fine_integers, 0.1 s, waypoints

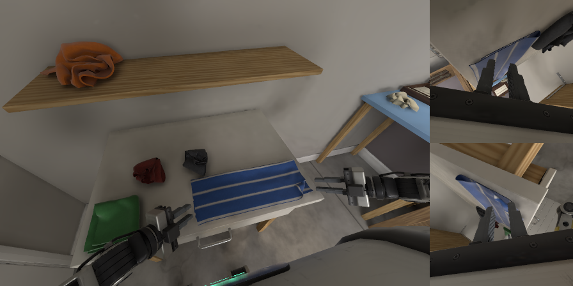R 267 -444 833, 52 64 -57, -74 0 -67, 22. L 286 26 840, 49 -67 -55, 74 0 67, 22. Base. Head -14 49. Camera 116 -19 1344, 64 -16 -75, -25 -97 0
26717,-44433,83332,-17347,13163,-334,2239,28622,2623,83975,17345,12794,-87,2194,0,0,0,-2481,8490

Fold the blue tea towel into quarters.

26635,-45039,83877,-17405,13232,-376,2239,28517,3159,84578,17339,12782,-81,2194,1,1,-9,-2426,8423
